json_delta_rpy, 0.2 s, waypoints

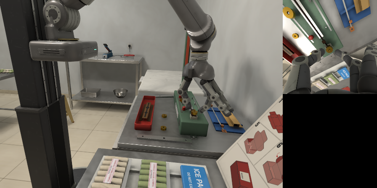R 645 -142 114, 4 -3 -100, 82 -58 5, 31, tips 0 -28 176, 30 117 164, 0 26 178, -30 125 157. Base. Camera 499 -794 366, -10 94 -32, 99 11 3

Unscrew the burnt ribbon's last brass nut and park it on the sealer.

{"arm": {"position": {"x": 0.1, "y": 0.0, "z": -10.1}, "thumb": {"thumb_x": 0.0, "thumb_y": -0.4, "thumb_z": 0.1}, "index": {"index_x": 0.0, "index_y": 5.0, "index_z": -5.0}, "middle": {"middle_x": 0.0, "middle_y": 0.4, "middle_z": 0.1}, "ring": {"ring_x": 0.0, "ring_y": -0.1, "ring_z": 0.2}}, "base": {"forward": 0.1, "left": 0.0, "turn_left": 0.0}}
